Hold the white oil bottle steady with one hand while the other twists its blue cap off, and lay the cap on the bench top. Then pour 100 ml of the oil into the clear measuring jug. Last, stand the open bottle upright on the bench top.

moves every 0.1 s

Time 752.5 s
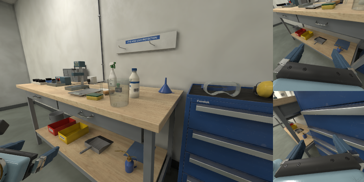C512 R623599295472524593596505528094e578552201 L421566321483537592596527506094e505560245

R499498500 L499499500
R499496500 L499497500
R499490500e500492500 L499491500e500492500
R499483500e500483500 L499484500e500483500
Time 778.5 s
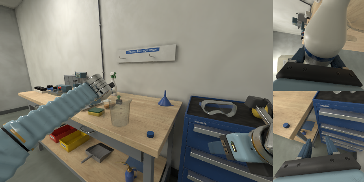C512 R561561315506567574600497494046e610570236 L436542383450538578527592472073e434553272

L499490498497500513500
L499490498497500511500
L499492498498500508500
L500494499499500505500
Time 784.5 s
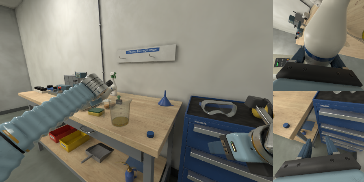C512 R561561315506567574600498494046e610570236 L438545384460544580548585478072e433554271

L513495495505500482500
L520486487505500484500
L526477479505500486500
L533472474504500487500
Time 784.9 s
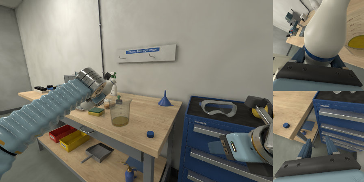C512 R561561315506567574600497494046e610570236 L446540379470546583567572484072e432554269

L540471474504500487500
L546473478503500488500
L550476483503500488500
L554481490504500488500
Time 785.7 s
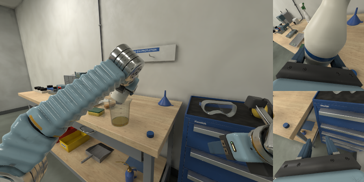C512 R561561315506567574600497494046e610570236 L487527371487546588589545490072e444550283

L551513519504501488500
L545519524504500487500
L541523528504500487500
L534529531504501488500
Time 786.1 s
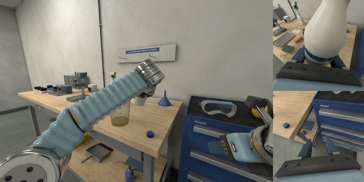C512 R561561315506567574600498494046e610570236 L507535381495543590596529492072e451550291

L528533532504501488500
L520537534504500487500
L514540534503500487500
L507540532503501488500
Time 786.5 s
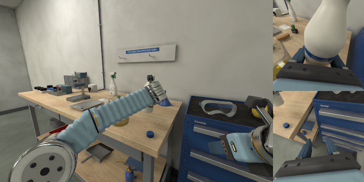C512 R561561315506567574600498494046e610570236 L516550395502538592599512493072e453551295

L502539528503501490500
L499532520502500493500
L498525512502500495500
L497515505
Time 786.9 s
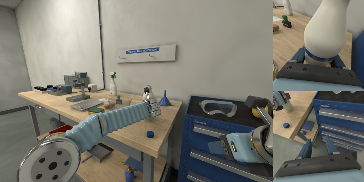C512 R561561315506567574600498494046e610570236 L517564404507534594600500493072e452552297

L498507501
L499501499
hold
hold
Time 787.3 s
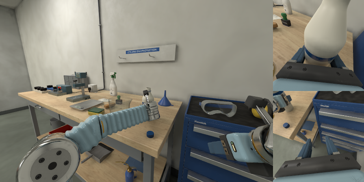C512 R561561315506567574600498494046e610570236 L517566404507534594600500493072e452552297

hold
hold
L499499499
hold
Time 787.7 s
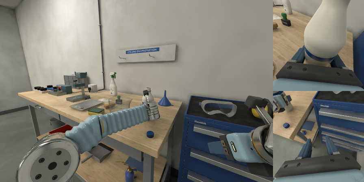C512 R561561315506567574600498494046e610570236 L517566404507534594600500493072e452552297

hold
L499499500500500500522
hold
hold
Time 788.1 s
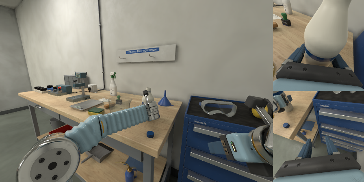C512 R561561315506567574600498494046e610570236 L517567404507534594600500493091e452552297

hold
L499498497
L499497495
L499494488
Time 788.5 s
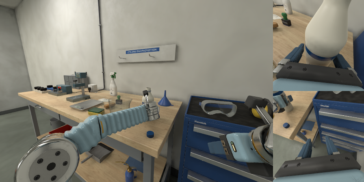C512 R561561315506567574600498494046e610570236 L517566404507534594600500493094e452552297

L499491480
L498486470
L497483461
L496480457
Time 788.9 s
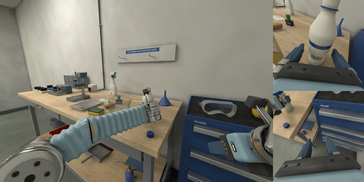C512 R561561315506567574600498494046e610570236 L516562393507534594600500492094e448551290

L496481458
L498485466
L498489476
L499493487
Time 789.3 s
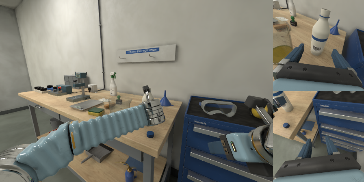C512 R561561315506567574600498494046e610570236 L515556379507534594600500492094e443551283

hold
hold
L499499499
hold
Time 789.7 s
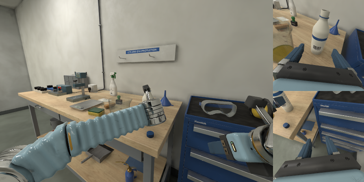C512 R561561315506567574600498494046e610570236 L515556378507534594600500493094e443551282

hold
hold
hold
hold
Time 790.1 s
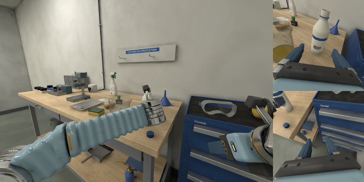C512 R561561315506567574600498494046e610570236 L515556378507534594600500493094e443551282

hold
hold
hold
hold
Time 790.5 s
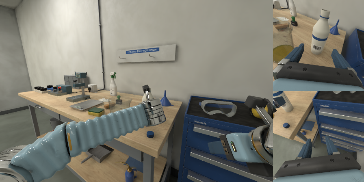C512 R561561315506567574600498494046e610570236 L515556378507534594600500493094e443551282

hold
hold
hold
hold
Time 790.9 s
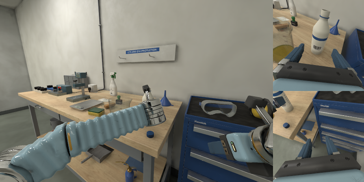C512 R561561315506567574600498494046e610570236 L515556378507534594600500493094e443551282

done
